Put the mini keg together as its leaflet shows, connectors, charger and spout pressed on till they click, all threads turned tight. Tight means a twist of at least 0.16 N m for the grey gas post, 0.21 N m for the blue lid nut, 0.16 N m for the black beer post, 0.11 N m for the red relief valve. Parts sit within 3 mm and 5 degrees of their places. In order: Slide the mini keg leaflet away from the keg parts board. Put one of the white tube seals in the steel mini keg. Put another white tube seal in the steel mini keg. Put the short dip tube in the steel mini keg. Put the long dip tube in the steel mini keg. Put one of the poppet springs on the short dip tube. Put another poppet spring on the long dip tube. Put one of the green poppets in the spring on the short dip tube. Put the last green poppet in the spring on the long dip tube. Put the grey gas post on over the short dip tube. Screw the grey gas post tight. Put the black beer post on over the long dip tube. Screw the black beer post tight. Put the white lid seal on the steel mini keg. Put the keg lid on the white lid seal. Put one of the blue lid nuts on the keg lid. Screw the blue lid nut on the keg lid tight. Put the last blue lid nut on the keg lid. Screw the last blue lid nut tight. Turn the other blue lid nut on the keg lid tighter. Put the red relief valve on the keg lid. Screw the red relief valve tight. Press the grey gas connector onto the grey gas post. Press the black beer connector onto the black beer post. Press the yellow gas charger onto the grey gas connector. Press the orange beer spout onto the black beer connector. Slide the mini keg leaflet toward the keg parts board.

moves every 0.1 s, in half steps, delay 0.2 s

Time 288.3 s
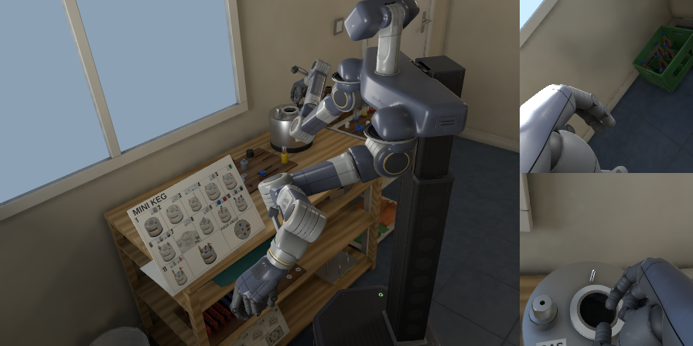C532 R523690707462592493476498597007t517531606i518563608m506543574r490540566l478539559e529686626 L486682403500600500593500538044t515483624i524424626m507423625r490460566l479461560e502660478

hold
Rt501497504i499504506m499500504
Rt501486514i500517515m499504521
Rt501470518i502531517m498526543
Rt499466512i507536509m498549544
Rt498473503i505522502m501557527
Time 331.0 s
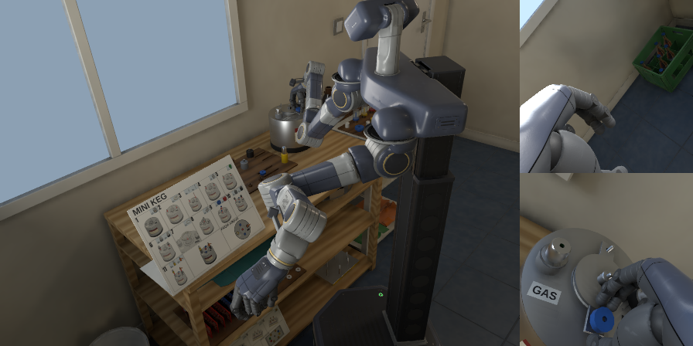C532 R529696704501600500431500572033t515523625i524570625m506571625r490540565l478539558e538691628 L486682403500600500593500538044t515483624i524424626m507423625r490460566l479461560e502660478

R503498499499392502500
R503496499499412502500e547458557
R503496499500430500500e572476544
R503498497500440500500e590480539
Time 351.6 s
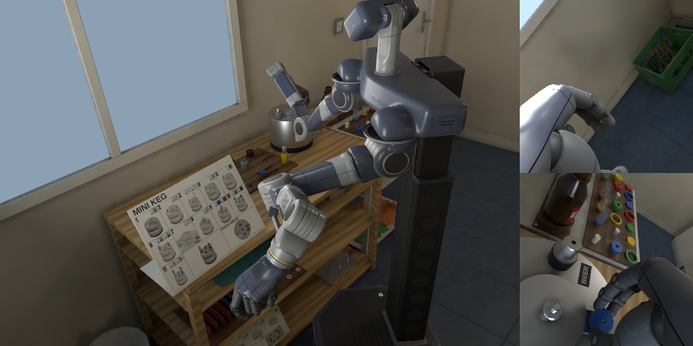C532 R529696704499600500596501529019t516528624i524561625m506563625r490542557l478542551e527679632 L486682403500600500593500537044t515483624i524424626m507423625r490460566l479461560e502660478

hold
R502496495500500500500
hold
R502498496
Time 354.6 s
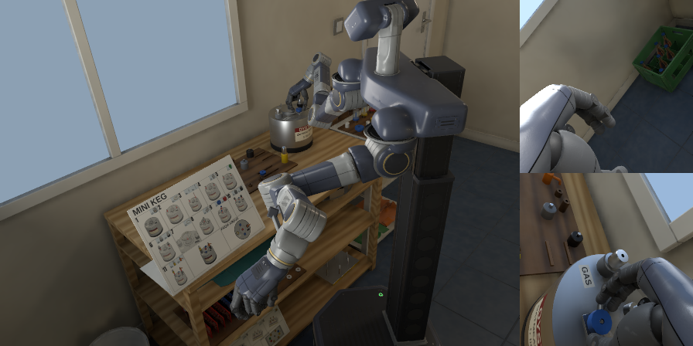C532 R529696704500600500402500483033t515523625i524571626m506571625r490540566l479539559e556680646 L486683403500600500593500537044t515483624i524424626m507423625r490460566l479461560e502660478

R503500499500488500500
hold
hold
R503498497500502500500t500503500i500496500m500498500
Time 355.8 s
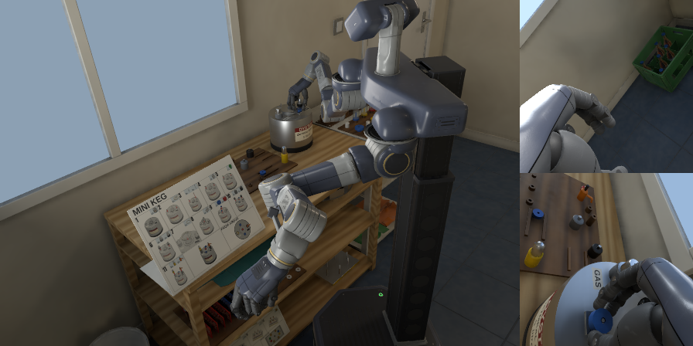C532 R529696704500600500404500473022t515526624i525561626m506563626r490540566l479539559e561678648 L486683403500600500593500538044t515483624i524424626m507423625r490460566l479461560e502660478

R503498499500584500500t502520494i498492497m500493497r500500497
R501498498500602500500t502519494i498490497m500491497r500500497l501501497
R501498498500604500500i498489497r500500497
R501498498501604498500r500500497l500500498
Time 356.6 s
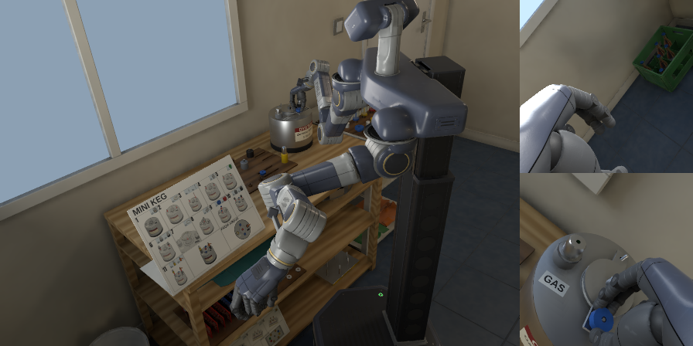C532 R529696703500600500452500588019t514530624i524562626m507565626r490540559l479540554e554697628 L486683403500600500593500538044t515483624i524424626m507423625r490460566l479461560e502660478

R503498497500606500500
R503498497498606499500r499501499l500501498e464482507
R503498497498598499500
R505496498501562498500
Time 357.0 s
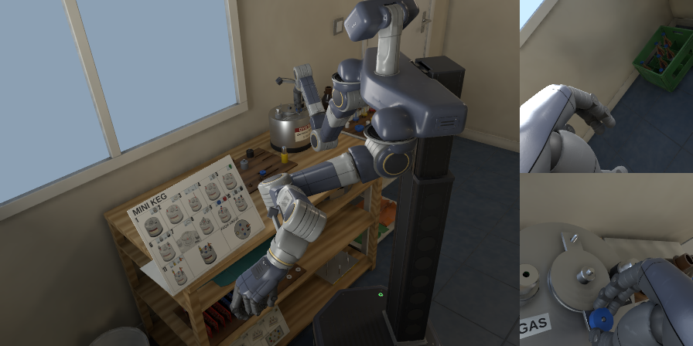C532 R529696704499600500528500596019t515530625i524562626m506565625r490541557l478541552e547697626 L486682403500600500593500537044t515483624i524424626m507423625r490460566l479461560e502660478

Rr500502499
hold
hold
Rt501509497i499494498m500495498r500499500
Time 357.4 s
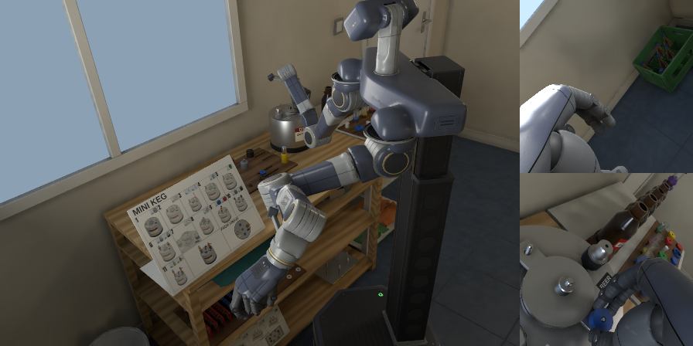C532 R529696704500600501553499585019t515530625i524562626m506564625r490543556l478542551e543694627 L486682403500600500593500537044t515483624i524424626m507423625r490460566l479461560e502660478

Rt499500500i500499500m500500501
Rt500499500i500502500m500502500
Rt500498500i500503500m500503500
R503498497t500497499i499504499m500504499
Rt500493500i500509500m500507500r500499502l500499501
Ri499508499m500505500r500499504l500499503
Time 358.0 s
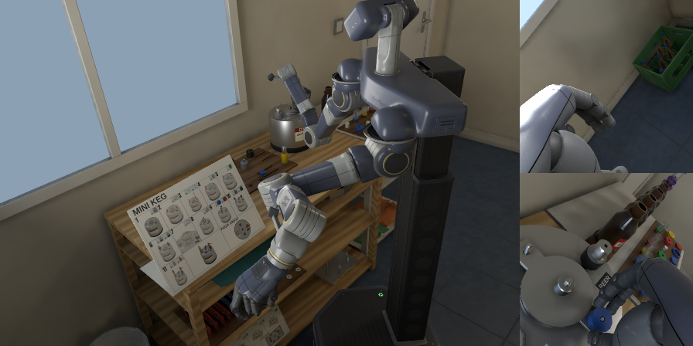C532 R529696704500600501553499585026t515526625i524566626m506568625r490542556l478542551e543694627 L486682403500600500593500538044t515483624i524424626m507423625r490460566l479461560e502660478

Rt500496500i500505500l501497504
Ri500501500r500499506l501499506
Ri500499500l500500504
Rr500500504l501499503
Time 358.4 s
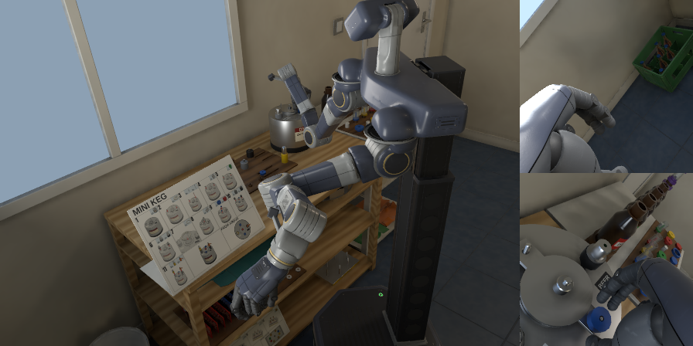C532 R529696704500600501553500585037t515521624i524573626m506573625r490541561l479539555e543694627 L486682403500600500593500538044t515483624i524424626m507423625r490460566l479461560e502660478

Rr500500502l500500502
R501486498r500500502
R501466498l500500501
R500442496500496500500r500500501
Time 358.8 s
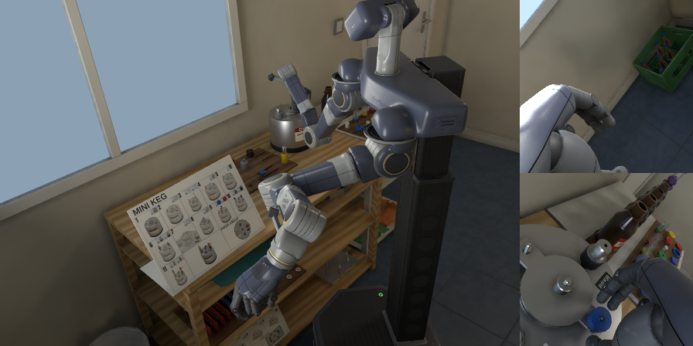C532 R529696703500600500553500585037t515521624i524572626m506573625r490540565l479539558e543694627 L486683403500600500593500538044t515483624i524424626m507423625r490460566l479461560e502660478

R496422489500488500500t500501500
R490432482500478500500
R486470474500470500500
R483502470500464500500
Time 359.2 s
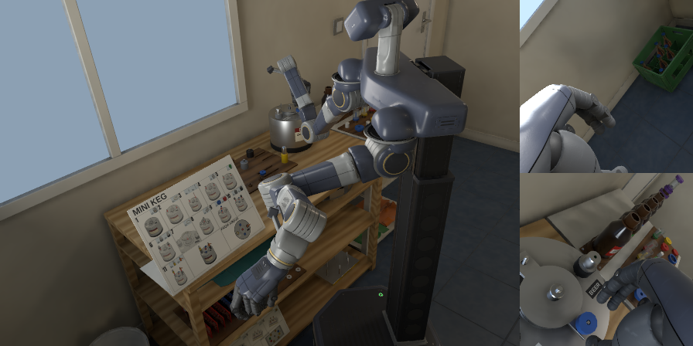C532 R528681702500600501545500589036t515521624i524572625m506573625r490540566l478539559e540688632 L486682403500600500593500538044t515483624i524424626m507423625r490460566l479461560e502660478

R482518472500462500500
R482522472499464502500
R483522470499464502500
R483522470500464500500
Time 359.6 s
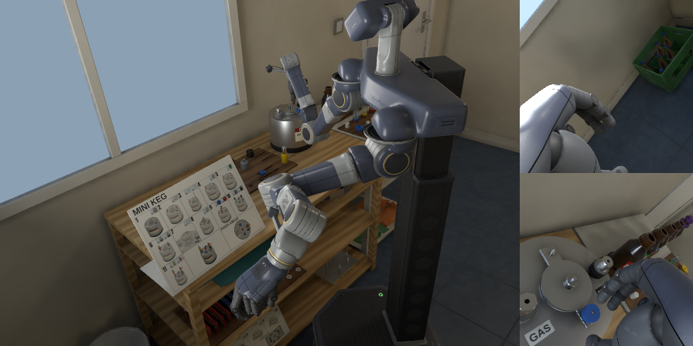C532 R524683696500600501522499598036t516522624i524572625m506573625r490540566l478539559e542693628 L486683403500600500593500538044t515483624i524424626m507423625r490460566l479461560e502660478

R482522472500464500500
R482522472500464500500
R482522472500464500500
R482522472499464502500
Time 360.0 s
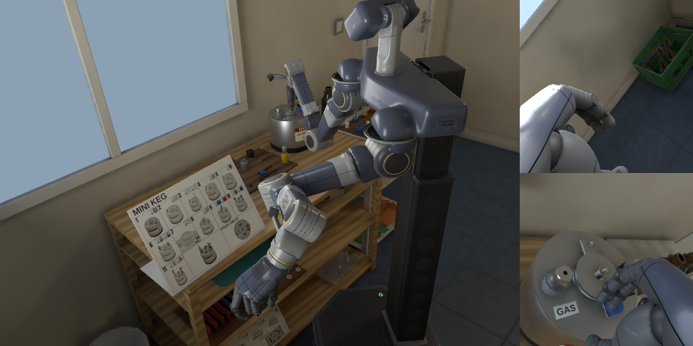C532 R519688690500600501495499600036t516522624i524572625m506573625r490540566l478539559e546698622 L486683403500600500593500538044t515483624i524424626m507423625r490460566l479461560e502660478

R482522472499464502500
R482522472500464500500
R482522472500464500500e519516482
R483522470500464500500e520514485
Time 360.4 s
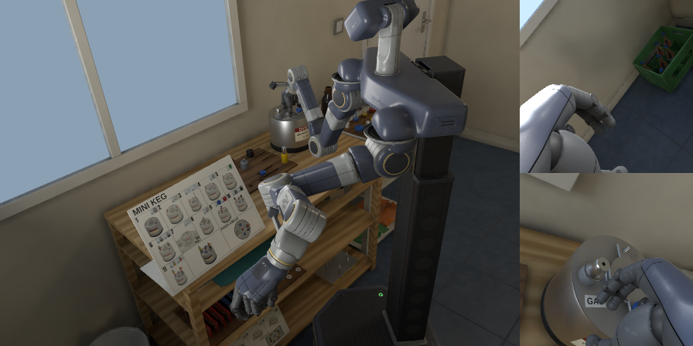C532 R514694683500600501464500593036t516522624i524572626m506573625r490540566l478539559e549702617 L486683403500600500593500538044t515483624i524424626m507423625r490460566l479461560e502660478

R482522472499464502500
R482522472499464502500
R482522472500464500500
R482522472500464500500
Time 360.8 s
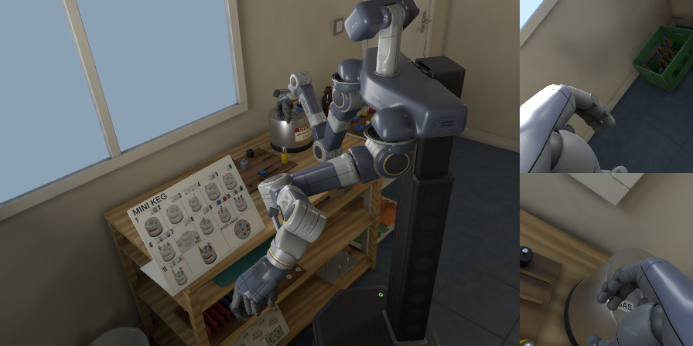C532 R511699678500600500443500582036t516522624i524572625m506573625r490540566l478539559e553705613 L486683403500600500593500538044t515483624i524424626m507423625r490460566l479461560e502660478

R482522472500464500500
R482522472500464500500
R482522472499464502500
R482522472499464502500
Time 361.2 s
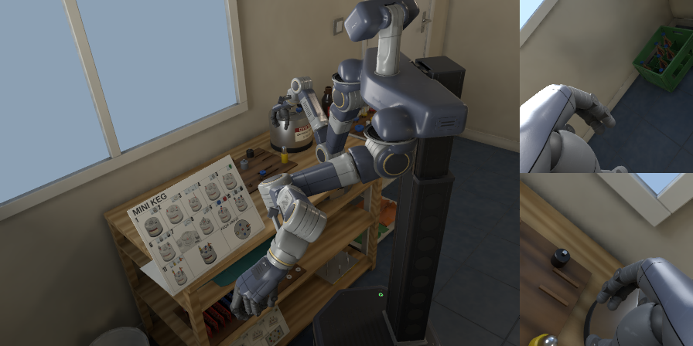C532 R506704671500600501423500563036t516522624i524572626m506573625r490540566l478539559e555707610 L486683403500600500593500538044t515483624i524424626m507423625r490460566l479461560e502660478

R482522472500464500500
R482522472500464500500
R482522472500464500500
R482522472500464500500
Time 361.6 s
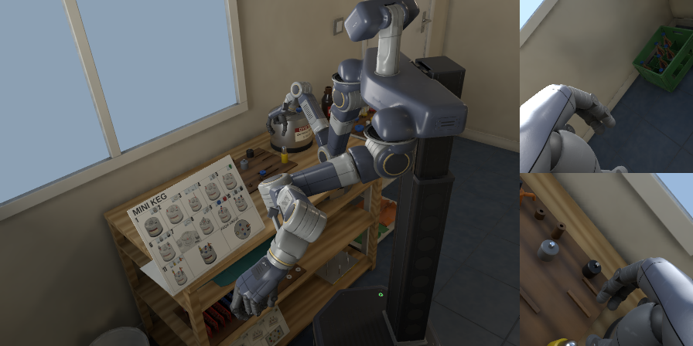C532 R502709665500600501408500540036t516522624i524572625m506573625r490540566l478539559e556708608 L486683403500600500593500538044t515483624i524424626m507423625r490460566l479461560e502660478

R482522472499464502500
R482522472499464502500
R482522472500464500500
R482522472500464500500
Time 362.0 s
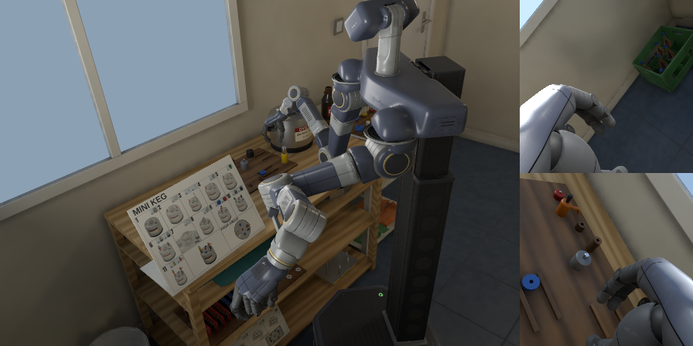C532 R497714658499600500400499509036t516522624i524572625m506573625r490540566l478539559e556708607 L486683403500600500593500538044t515483624i524424626m507423625r490460566l479461560e502660478

R482522472500464500500
R482522472500464500500
R482520472500464500500
R482520472500464500500
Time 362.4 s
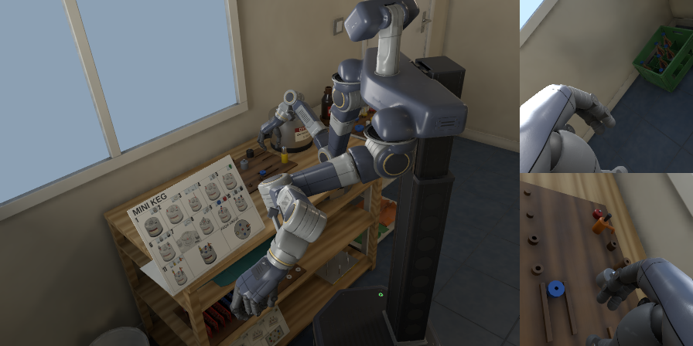C532 R493720652500600501402500482036t516522624i524572625m506573625r490540566l478539559e556708608 L486683403500600500593500538044t515483624i524424626m507423625r490460566l479461560e502660478

R482522472500464500500
R482522472499464502500
R482522472499464502500
R482522472500464500500
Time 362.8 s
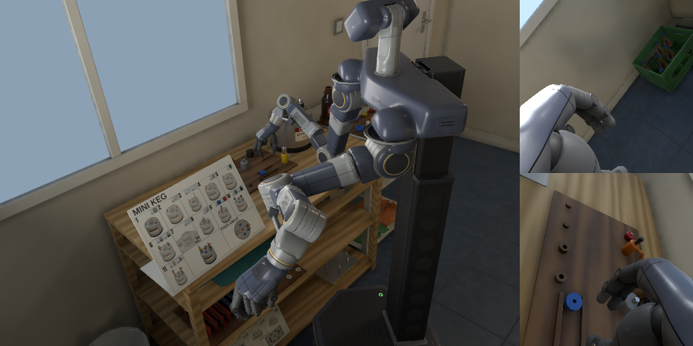C532 R488725646500600500410500455036t516522624i524572625m506573625r490540566l478539559e554707609 L486683403500600500593500538044t515483624i524424626m507423625r490460566l479461560e502660478

R483524475500468500500
R487526481500476500500
R494530489500486500500
R498526495500492500500
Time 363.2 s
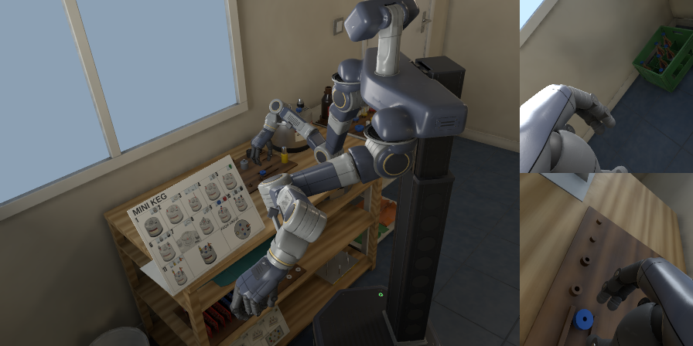C532 R485729641500600500422500437036t516522624i524572625m506573625r490540566l478539559e552706611 L486683403500600500593500538044t515483624i524424626m507423625r490460566l479461560e502660478

R501516498
R503506499
R503502499
hold
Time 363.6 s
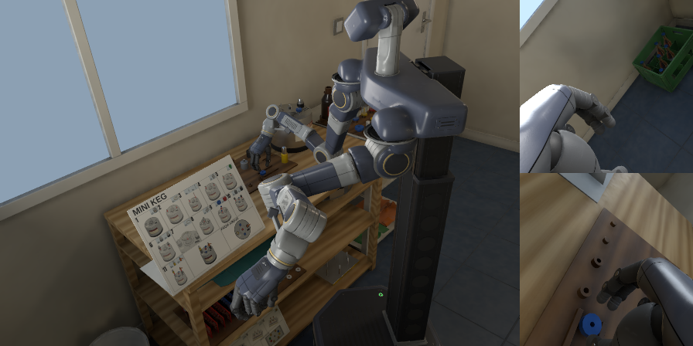C532 R484734640500600500426500433036t516522624i524572625m506573625r490540566l478539559e552706610 L486683403500600500593500538044t515483624i524424626m507423625r490460566l479461560e502660478

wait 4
R502498501
hold
R502500501
hold
hold
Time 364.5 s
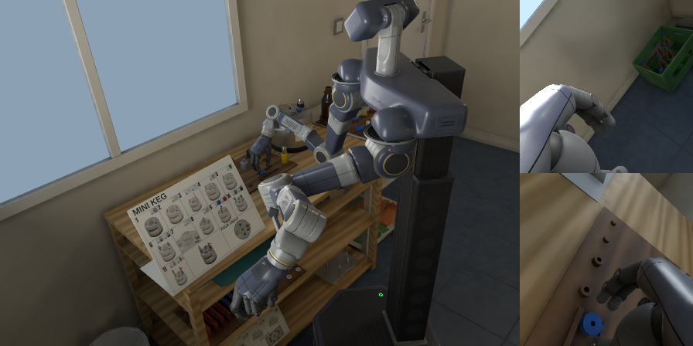C532 R484735640500600500426500433036t516522624i524572625m506573625r490540566l478539559e552706610 L486683403500600500593500538044t515483624i524424626m507423625r490460566l479461560e502660478

R501512498
R501524498
R501524498
R500518500
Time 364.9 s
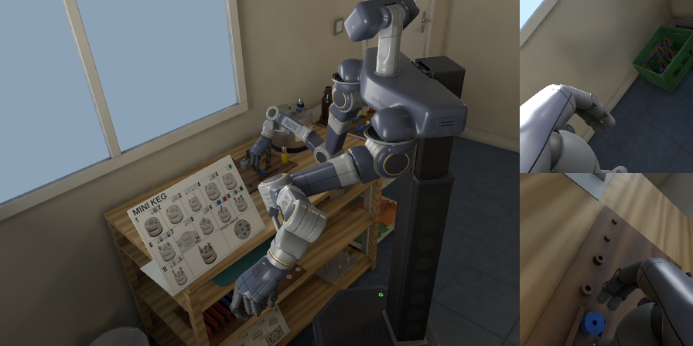C532 R484738640500600500426500433036t516522624i524572625m506573625r490540566l478539559e553706610 L486683403500600500593500538044t515483624i524424626m507423625r490460566l479461560e502660478

R503512499
R503506499
R502502501
hold
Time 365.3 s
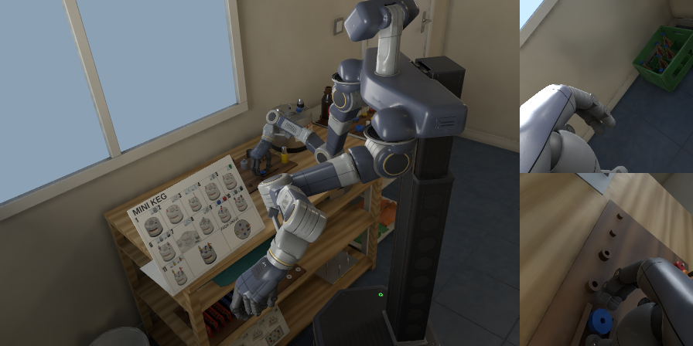C532 R484740640500600500426500433036t516522624i524572626m506573625r490540566l478539559e553707609 L486683403500600500593500538044t515483624i524424626m507423625r490460566l479461560e502660478

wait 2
Rt499505500i500495500m500495500
hold
Ri500495500m500495500
Rt500504500i500494500m500495500
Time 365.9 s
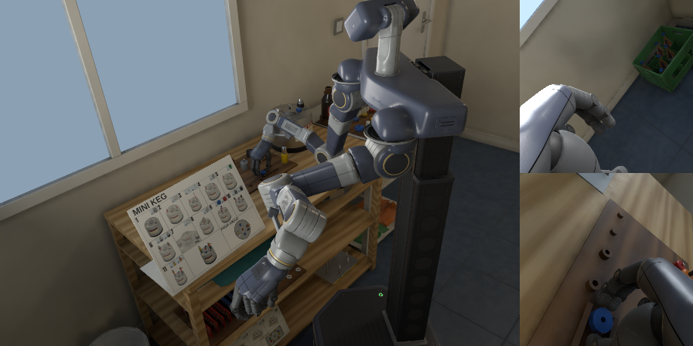C532 R484741640500600500426500433029t515525624i524569626m506569625r490540566l478539559e553707609 L486683403500600500593500538044t515483624i524424626m507423625r490460566l479461560e502660478

Rt500504500i500495500m500495500
Rt500504500i500494500m500495500
Rt500501500i500498500m500499500
Rt501507498i499497499m500497498
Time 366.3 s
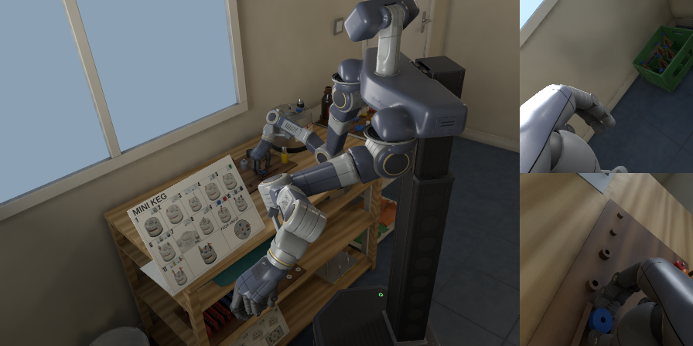C532 R484741640500600500426500433022t515527625i524563626m506565626r490540566l478539559e553707609 L486683403500600500593500538044t515483624i524424626m507423625r490460566l479461560e502660478

Rt501513496i499495498m500495497r500500497l501501498
Rt502517495i499493497m500492497
Rr500500497l501501497
Rt501515496i499492498r500500497
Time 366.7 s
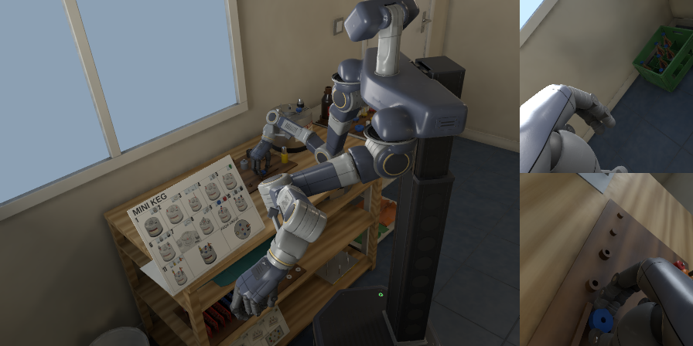C532 R484741640500600500426500433019t515529624i524562625m507564625r490540563l479540557e553707609 L486683403500600500593500538044t515483624i524424626m507423625r490460566l479461560e502660478

Rm499492497l500500498
Rr500500497l500500498
hold
R501488498r500501497l500501498
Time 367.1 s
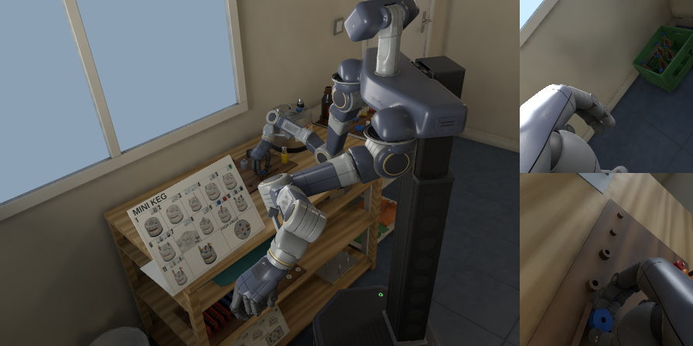C532 R484741640500600500426500433019t515529624i524562626m506564625r490540560l479540555e553707609 L486683403500600500593500538044t515483624i524424626m507423625r490460566l479461560e502660478

R501468498
R502440501r500501498l500501498
R502414501
R503400503500502500500r500501498l500501498e484482535
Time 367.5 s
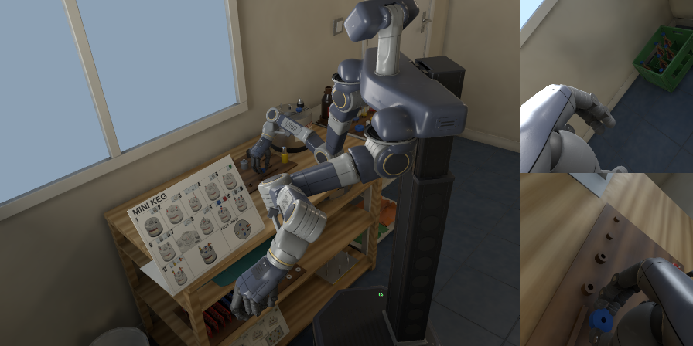C532 R484731640500600500426500433019t515529624i524562626m506564625r490541558l478541552e552706610 L486683403500600500593500538044t515483624i524424626m507423625r490460566l479461560e502660478

R505396509500504500500
R511396520498506499500
R513400534498510499500r499501499e486464560
R516410551500516500500e509458572
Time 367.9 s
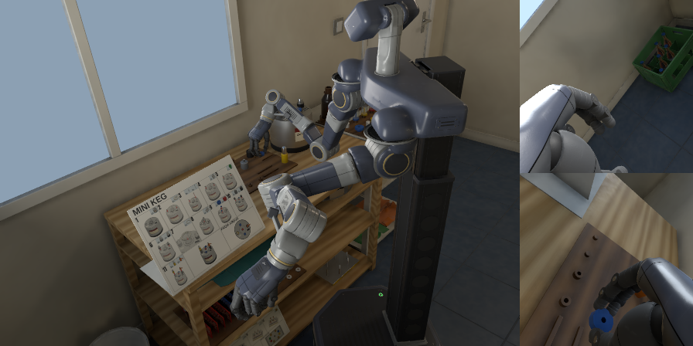C532 R484711642500600500424500435019t515529624i524562626m506564625r490542556l478542551e548701618 L486683403500600500593500538044t515483624i524424626m507423625r490460566l479461560e502660478

R523422565500522500500e524454577
R526436578500526500500e535452573
R530450588500528500500e544452567
R532462594499530502500e548452559
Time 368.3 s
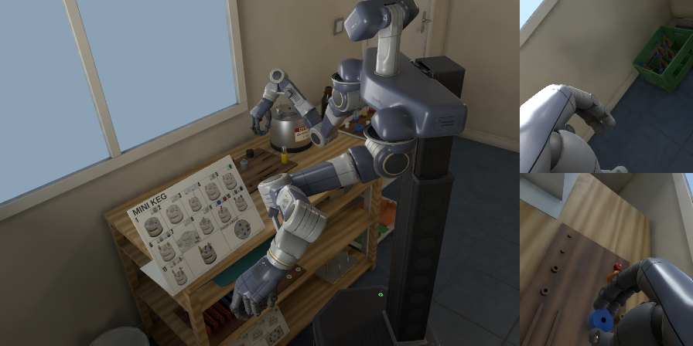C532 R488694656500600501415500448019t515529624i524562626m506564625r490542556l478542551e552692634 L486683403500600500593500537044t515483624i524424626m507423625r490460566l479461560e502660478

R533470596499532502500e536458545
R533474596500534500500e520464533
R533476596500534500500e512464527
R530478597502532501500e510462527
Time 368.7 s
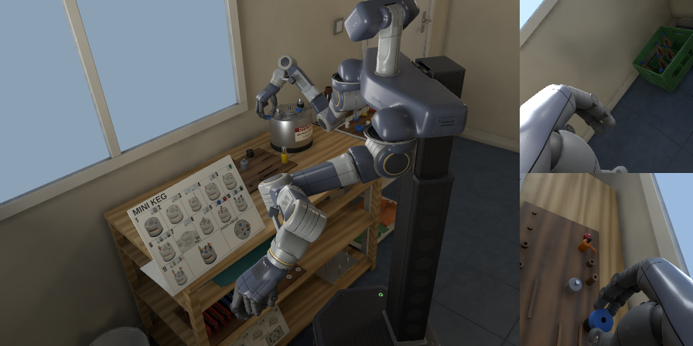C532 R496687680500600499404500473019t515529624i524562626m506564625r490542556l478542551e560682645 L486682403500600500593500538044t515483624i524424626m507423625r490460566l479461560e502660478

R532478598502532501500
R533476596502532501500
R533476596503532499500
R532480598503534499500
